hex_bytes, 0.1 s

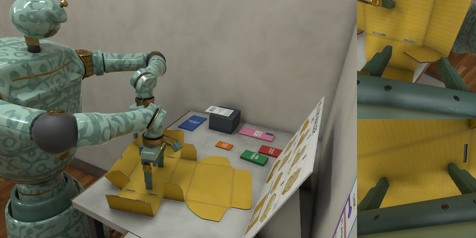R -75 540 696, 1 100 0, -24 0 -97, 110. L -114 478 845, 3 100 -9, -97 5 24, 86. Base. Camera 1335, 0 43 90, 100 -1 0

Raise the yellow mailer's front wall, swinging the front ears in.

8008008008008008000048057977EF7FF7F27F6519800800800
